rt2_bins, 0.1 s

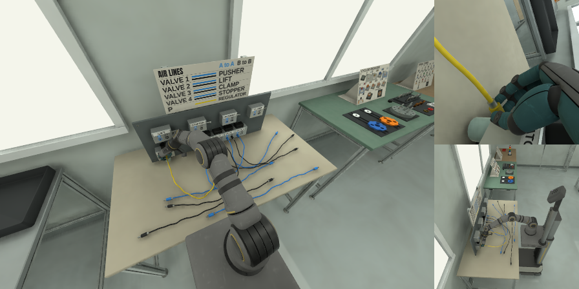R 631 188 82, 35 0 -94, 0 100 0, 7, tips 12 30 104, 19 50 105, 4 49 105. Base. Camera 14 127 759, 64 -28 -72, -40 -92 0

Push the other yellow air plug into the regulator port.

0 130 127 128 128 128 130 255 127 125 130 128 129 129 128 128 128 128 128 128
